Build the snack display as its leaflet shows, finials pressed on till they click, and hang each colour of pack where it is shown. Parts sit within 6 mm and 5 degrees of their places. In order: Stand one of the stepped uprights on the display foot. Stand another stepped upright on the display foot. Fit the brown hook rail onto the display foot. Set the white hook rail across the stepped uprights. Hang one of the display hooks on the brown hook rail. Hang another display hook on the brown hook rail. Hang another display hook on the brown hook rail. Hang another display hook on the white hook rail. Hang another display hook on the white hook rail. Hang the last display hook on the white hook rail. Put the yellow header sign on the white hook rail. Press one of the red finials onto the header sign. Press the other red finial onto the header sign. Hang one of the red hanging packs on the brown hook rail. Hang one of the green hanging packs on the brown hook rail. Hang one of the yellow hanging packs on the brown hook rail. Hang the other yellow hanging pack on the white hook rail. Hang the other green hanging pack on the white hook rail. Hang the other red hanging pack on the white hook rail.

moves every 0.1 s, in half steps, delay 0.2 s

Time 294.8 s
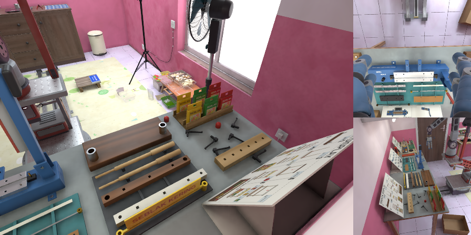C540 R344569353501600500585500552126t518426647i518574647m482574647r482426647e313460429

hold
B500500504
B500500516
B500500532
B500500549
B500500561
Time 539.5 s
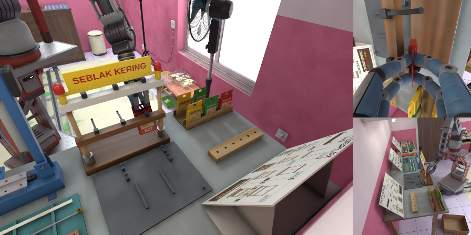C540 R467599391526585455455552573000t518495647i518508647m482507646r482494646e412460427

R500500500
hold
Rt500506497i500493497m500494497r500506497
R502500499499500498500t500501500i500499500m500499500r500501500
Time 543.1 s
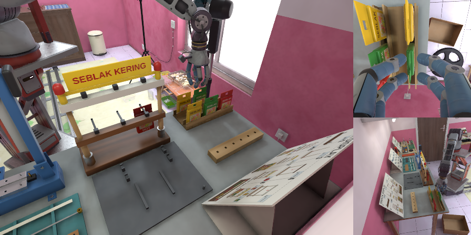C540 R525603439502600498448502586016t518484647i518516647m482516646r482484647e437504442

hold
R500500500
hold
hold
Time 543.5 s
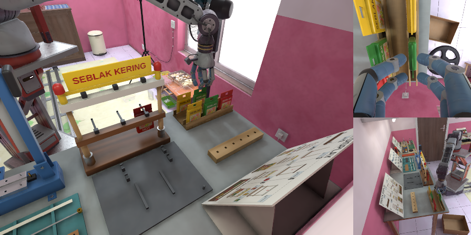C540 R527603439501600501448500586016t518484647i518516647m482516646r482484647e438509441

hold
hold
hold
hold
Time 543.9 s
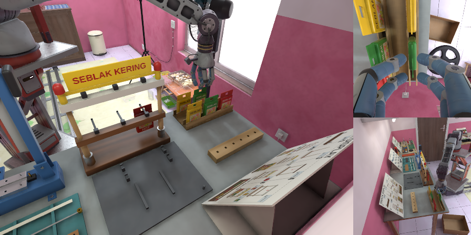C540 R527603439501600501448500586016t518484647i518516647m482516646r482484647e438508441

R500512500
R498526501
R498536501498500501500
R498530501
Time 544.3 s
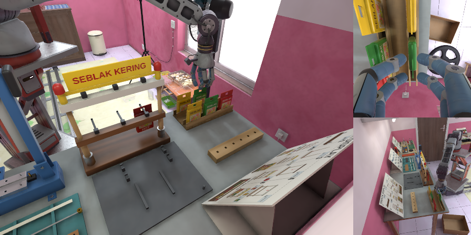C540 R527606439501600501448500586016t518484647i518516647m482516646r482484647e438510441

R500520500
hold
hold
Rt500503499i500498500m500499500r500502500
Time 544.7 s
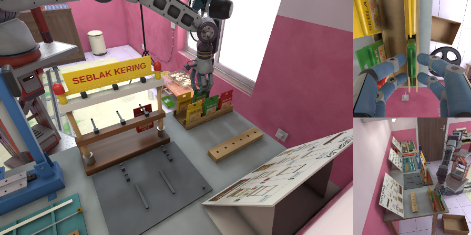C540 R527610439501600500448500586016t518484647i518516647m482516646r482484647e438513442

R500500500t500506499i500495500m500496500r500505500
Rr500505500
Rt500505500i500495500m500496500r500505500
Rt500504500i500495500m500495500r500505500
Rt500504500i500495500r500505500
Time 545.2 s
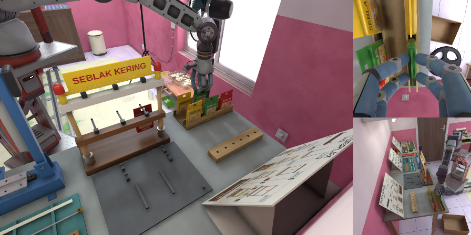C540 R527610439501600500448500586005t518490646i518511647m482512646r482489647e438513442

Rt500504500i500495500m500495500r500506500
Rt500499500i500499500m500495500
Rt500501500i500497499m500498500r500503499
Rt500505498i500492496m500494497r500507496
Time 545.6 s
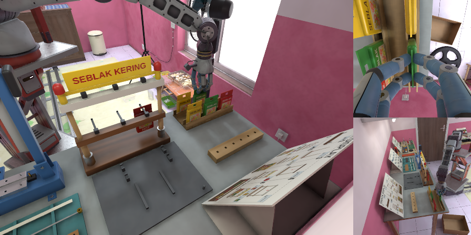C540 R527610439501600500448500586000t518492647i518508647m482508647r482493648e438513442

Rt500509496i500487494m500490494r500512493
Rt500510495i500486493m500487493r500514493
Rr500513494
hold
